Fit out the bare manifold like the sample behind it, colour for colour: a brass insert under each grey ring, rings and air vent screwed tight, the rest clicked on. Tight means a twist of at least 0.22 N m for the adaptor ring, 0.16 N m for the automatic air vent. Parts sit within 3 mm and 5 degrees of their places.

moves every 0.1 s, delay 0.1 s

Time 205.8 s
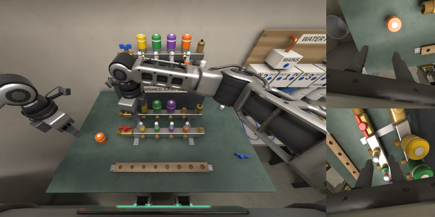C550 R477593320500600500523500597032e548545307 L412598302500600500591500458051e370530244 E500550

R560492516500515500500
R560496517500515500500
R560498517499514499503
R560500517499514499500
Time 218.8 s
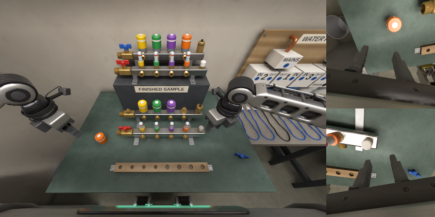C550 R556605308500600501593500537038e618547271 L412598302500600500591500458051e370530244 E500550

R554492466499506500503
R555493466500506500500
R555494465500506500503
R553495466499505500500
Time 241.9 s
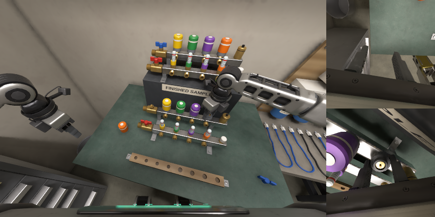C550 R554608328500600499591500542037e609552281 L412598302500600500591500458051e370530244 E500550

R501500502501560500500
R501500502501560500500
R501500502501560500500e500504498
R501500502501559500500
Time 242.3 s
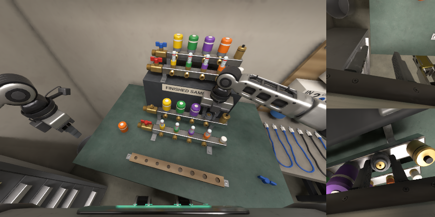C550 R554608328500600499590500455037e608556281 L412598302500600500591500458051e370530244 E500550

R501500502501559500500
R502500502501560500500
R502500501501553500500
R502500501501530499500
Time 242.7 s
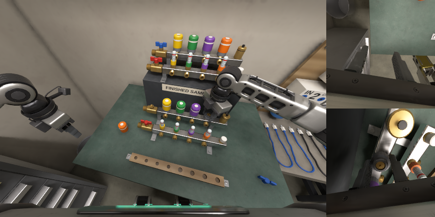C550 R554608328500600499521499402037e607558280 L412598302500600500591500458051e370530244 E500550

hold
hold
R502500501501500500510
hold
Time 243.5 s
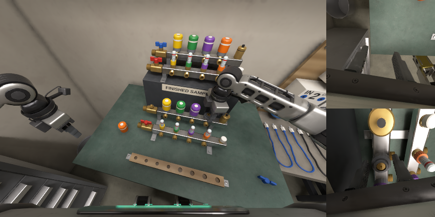C550 R554608328500600500505500400047e607559279 L412598302500600500591500458051e370530244 E500550

R500500500500441500500
R500500500500441500500
R500500500500441500500
R500500500500441500500
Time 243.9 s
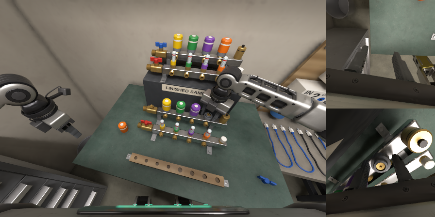C550 R554608328500600500579500439047e608556280 L412598302500600500591500458051e370530244 E500550

R500500499500440499500e502491503
R500500500500440499500
R500500500499441500500
R500500500499441500500
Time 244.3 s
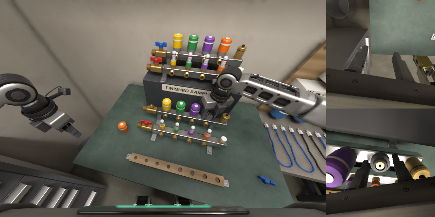C550 R554608328500600500597500525047e609552281 L412598302500600500591500458051e370530244 E500550

R500500500500441500500
R500500500500441500500
R500500500500441500500
R500500500500441500500e501492502
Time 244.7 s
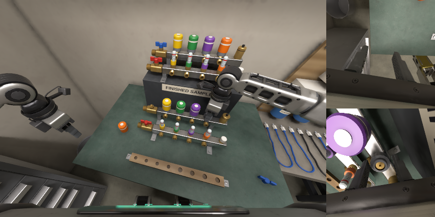C550 R554608328500600500542500591047e609551282 L412598302500600500591500458051e370530244 E500550

R500499500500441500460
R500500500500458500460
R500500501501482500490
R500500501501496500490
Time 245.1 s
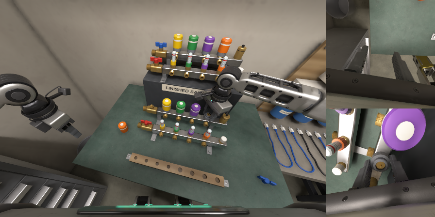C550 R554608328500600500465500594038e610548282 L412598302500600500591500458051e370530244 E500550

R500500500500501500490
R500500500500518500500
R500500500501542500500
R500500501501556500500
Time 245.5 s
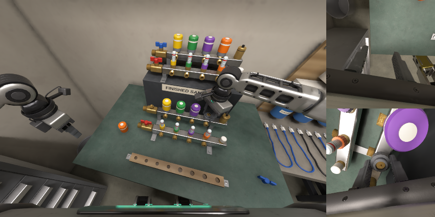C550 R554608328500600500471500596038e609549282 L412598302500600500591500458051e370530244 E500550

R500500501501559500500e500503499
R500500501501559500500
R500500501501560500500
R500500501501560500500
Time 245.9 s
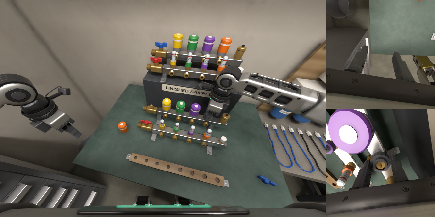C550 R554608328500600500554500584038e609550282 L412598302500600500591500458051e370530244 E500550

R500500501501559500500
R500500501501559500500e499504499
R501500501501560500500
R501500501501560500500
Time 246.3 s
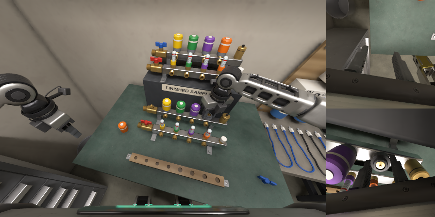C550 R554608328500600499599500510038e609553281 L412598302500600500591500458051e370530244 E500550

R501500501501559500500
R501500501500559500500
R501501501500560500500e498505499
R501501501500560500500
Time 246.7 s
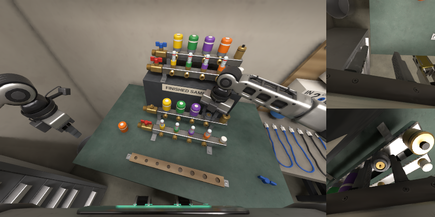C550 R554608328500600500570500429038e608557280 L412598302500600500591500458051e370530244 E500550

R501501501500559500500
R502500501500542500500
R502500501500518499500
hold
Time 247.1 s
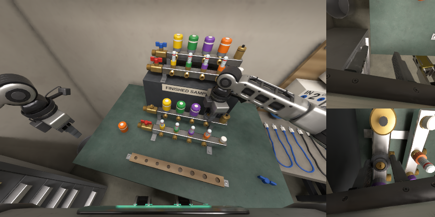C550 R554608328499600500498500400038e607559279 L412598302500600500591500458051e370530244 E500550

hold
R501500501500500500510
R502500501500500500509
R501501500500499499500
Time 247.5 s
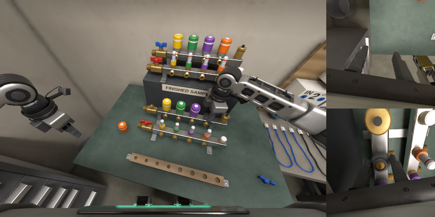C550 R554608328500600500494500400046e607559279 L412598302500600500591500458051e370530244 E500550

R500500499500484499500
R499499500500463500500
R500500500500452500500
R500501500500449500500e503491502
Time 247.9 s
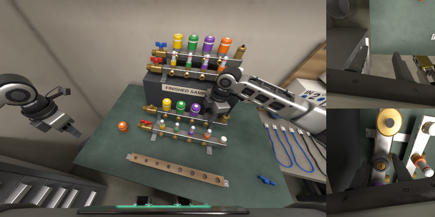C550 R554608328500600500521500402047e607559280 L412598302500600500591500458051e370530244 E500550

R500500500500449500500
R501500500500449500500
R500500500500449500500
R500500500500449499500
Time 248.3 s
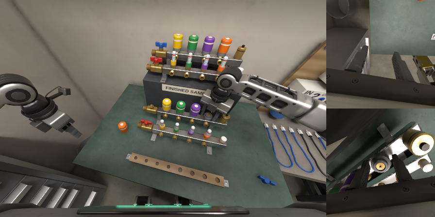C550 R554608328500600500583500444047e608555280 L412598302500600500591500458051e370530244 E500550

R500500500500449499500
R500500500499449500500
R500500500499449500500
R500500500500449500500e502492502
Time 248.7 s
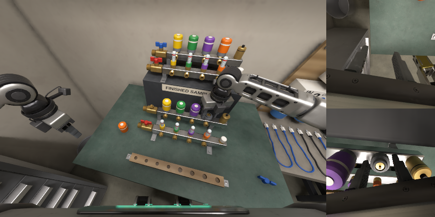C550 R554608328500600500598500518047e609554281 L412598302500600500591500458051e370530244 E500550

R500500500500449500500
R500499500500450500460
R500500500500464500460
R501500501500485499490
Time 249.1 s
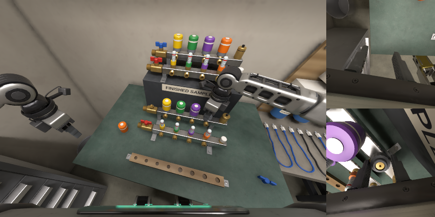C550 R554608328500600500558500581037e609551282 L412598302500600500591500458051e370530244 E500550

R501500501501497499490
R501500501501501500490
R501500501501518500500
R501500501501542500500
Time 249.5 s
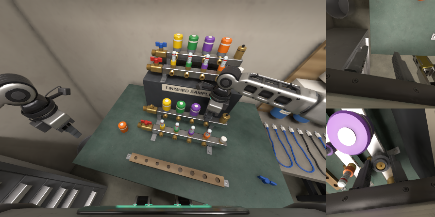C550 R554608328500600500547500588037e609551282 L412598302500600500591500458051e370530244 E500550

R501500501501556500500
R501500501501560500500e500502499
R501500501501560499500
R501500501500560499500
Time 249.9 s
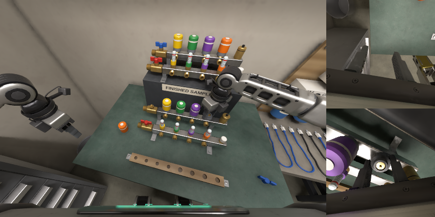C550 R554608328500600500594500534037e609552281 L412598302500600500591500458051e370530244 E500550

R501500500500560500500
R501500500501560499500
R501500501500560499500
R501500501500560500500
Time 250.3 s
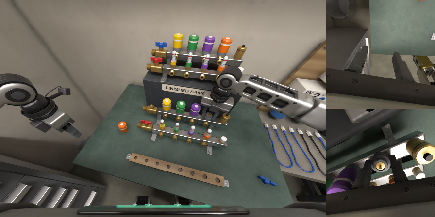C550 R554608328500600500585500448037e608555280 L412598302500600500591500458051e370530244 E500550

R501500501500560500500e498505499
R501500501500559500500
R501500501500541500500
R501500501500518500500
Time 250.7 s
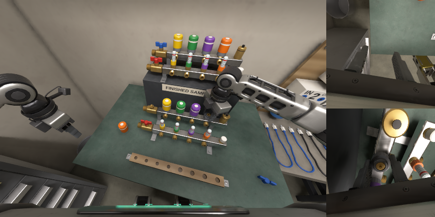C550 R554608328500600500512500401037e607558280 L412598302500600500591500458051e370530244 E500550

hold
hold
R501500501500511500500
R501500501500520500500
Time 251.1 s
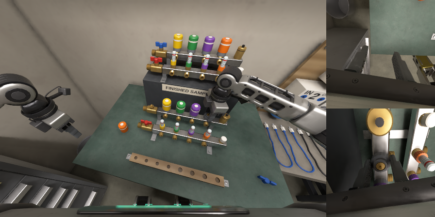C550 R554608328500600500497500400037e607559279 L412598302500600500591500458051e370530244 E500550

R501500501500515499500
hold
hold
R500500501501501500500
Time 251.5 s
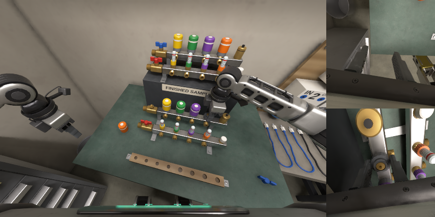C550 R554608328500600500480500402037e607560279 L412598302500600500591500458051e370530244 E500550

R500500501501500500511
hold
hold
hold
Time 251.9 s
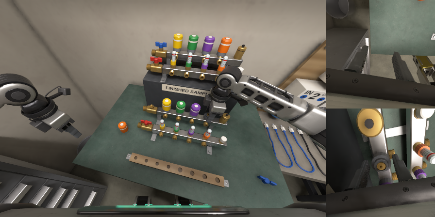C550 R554608328500600500480500402048e607560279 L412598302500600500591500458051e370530244 E500550

R500498500
R500489500
R501480499500498500500
R504479495500489500500
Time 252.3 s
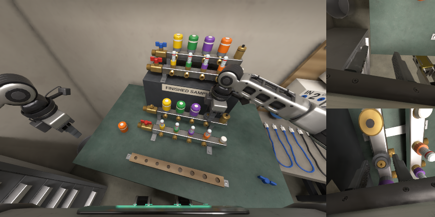C550 R554605328500600500480501402048e607559279 L412598302500600500591500458051e370530244 E500550

R509484489500478500497
R517492481499467500500
R523498474499458500500e525484475
R527504468500454500500e528480467
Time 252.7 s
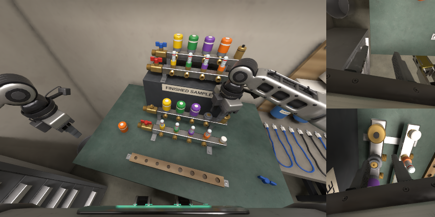C550 R560599322500600500519500402045e612555276 L412598302500600500591500458051e370530244 E500550

R528508465500452500497
R529512463499452499500
R530513463499452499500
R530515462499452500500
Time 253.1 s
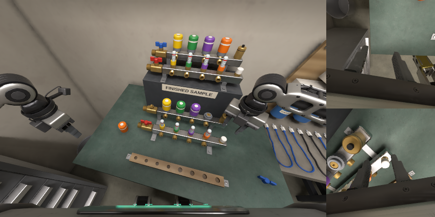C550 R572603306501600500579500438042e624546260 L412598302500600500591500458051e370530244 E500550

R530517461499452500497
R531518461500452500500
R531519461500452500500
R531521461500451500500
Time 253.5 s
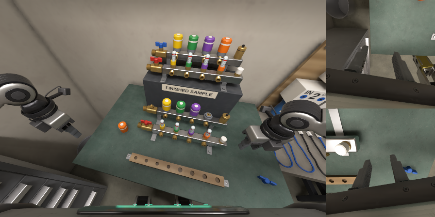C550 R586611289500600500600500506039e630532240 L412598302500600500591500458051e370530244 E500550

R530521461500452500500
R528521462500454499500
R526520466500458499497
R520517474499468500500e497489494
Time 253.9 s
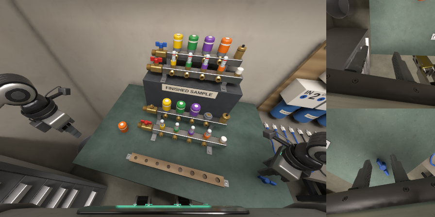C550 R598620272500600501572499569039e629517229 L412598302500600500591500458051e370530244 E500550

R513512482499478500500
R506506491500489500500
R502502497
hold
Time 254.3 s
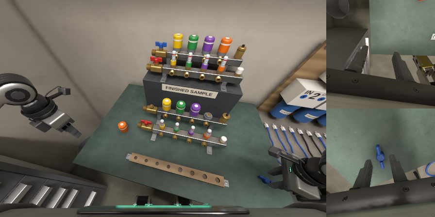C550 R603624266500600500550500586036e628513227 L412598302500600500591500458051e370530244 E500550

R500500500500500500500
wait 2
R500509500
R499518500
R499518500
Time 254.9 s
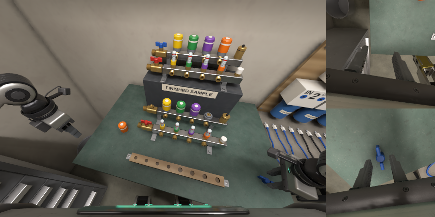C550 R603627266500600500550500586036e628514228 L412598302500600500591500458051e370530244 E500550

R500513501
R500507500
R500503500500500500464
hold
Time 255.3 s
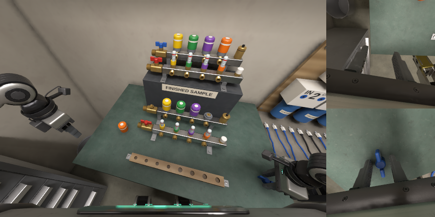C550 R603632266500600500550500586036e629519230 L412598302500600500591500458051e370530244 E500550

hold
hold
R500498501
R496490504500499500500
R490480509500498500500
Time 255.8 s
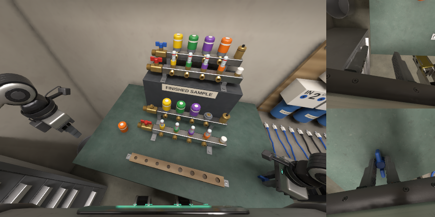C550 R603632266500600500550500586019e629519231 L412598302500600500591500458051e370530244 E500550

R478472517500497500500
R467468524500497500500
R459469528500497500500
R455471530500497500500
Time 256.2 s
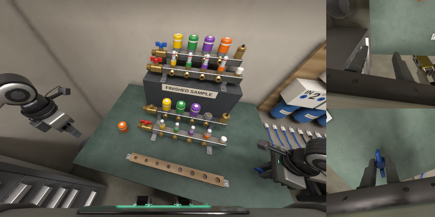C550 R594620273500600500547500588019e629519230 L412598302500600500591500458051e370530244 E500550

R453472530500497500500
R452474531500497500500
R451476531500497500500e488550551
R451477531499497500500e478545560
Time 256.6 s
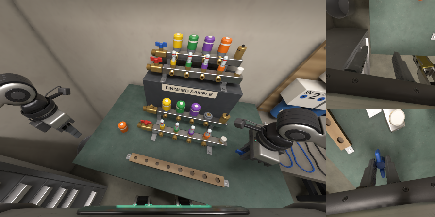C550 R574608286500600500543500590019e629536243 L412598302500600500591500458051e370530244 E500550

R451479532500497500500
R450480532500497500500
R449481532500497500500e457518560
R448482532500497500500e458497558
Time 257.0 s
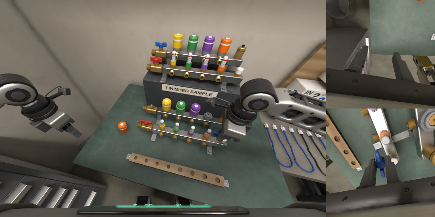C550 R552598300500600500539500592019e617553270 L412598302500600500591500458051e370530244 E500550

R448484532500497500500e457482554
R448485533501497500500e457479546
R448487533501497501500e452485538
R448490533500497501500
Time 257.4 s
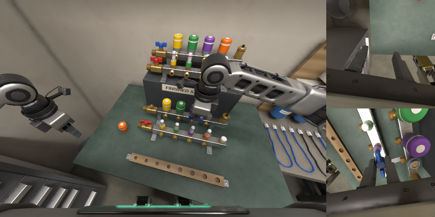C550 R529591314501600500535500594019e597549294 L412598302500600500591500458051e370530244 E500550

R448493533500497501500
R447496534501497501500
R447502535501496501500
R449509534501496500500
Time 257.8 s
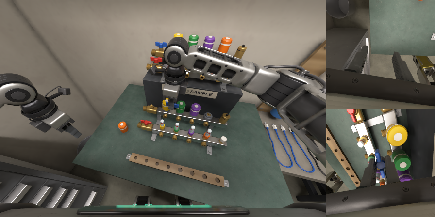C550 R506587329501600499531501595019e573545305 L412598302500600500591500458051e370530244 E500550

R457520531501497500500
R466529527501497501500
R479532518501497501500
R491528509
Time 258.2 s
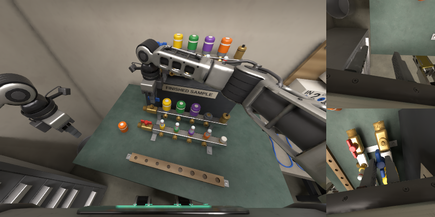C550 R487595343501600499526500597019e550545307 L412598302500600500591500458051e370530244 E500550

R498517504
hold
hold
hold
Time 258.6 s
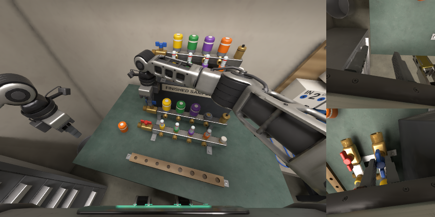C550 R485602345501600500524500597019e545547306 L412598302500600500591500458051e370530244 E500550

R501503500499499501500
R501506500
R501510500
R500513500
R500513500
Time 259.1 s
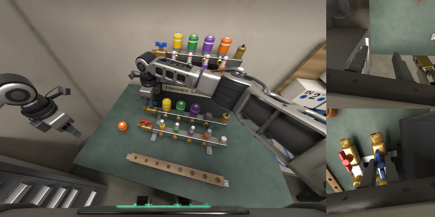C550 R485605345500600499523501597019e546549306 L412598302500600500591500458051e370530244 E500550

R501512500
R501513500
hold
R501509500
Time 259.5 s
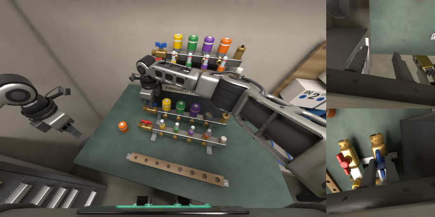C550 R485607346499600500523500597019e545550306 L412598302500600500591500458051e370530245 E500550

R501504500
R501501500
R501498500
hold
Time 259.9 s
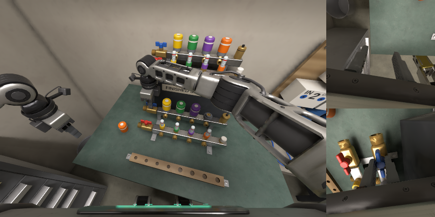C550 R485607345500600500523500597019e546550306 L412598302500600500591500458051e370530244 E500550

hold
R501499500 L506506504
R501500500500500500510 L513513509500501500503
L521521514500502500500
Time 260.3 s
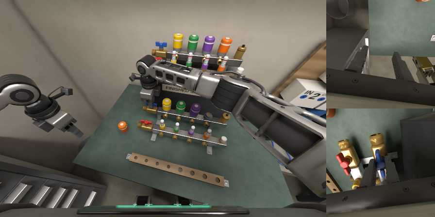C550 R485607345499600500523500597019e546550306 L414600303500600500591500457051e371530246 E500550

R500498500 L526526518500503500500
R500488500e501491503 L527528520500503500500
R502477499500501500500e504486505 L526527519501503500503
R511469495500506500500 L521521514501503500500
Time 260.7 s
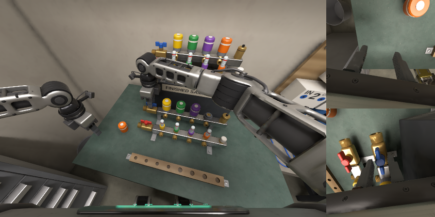C550 R485603345500600500523500597029e546548306 L425611311500600499589500454057e375532262 E500550

R522466490499510500505 L515515510
R537470483499513500500 L508508505500501500500
R549476478500515500507
R556484475500515500500
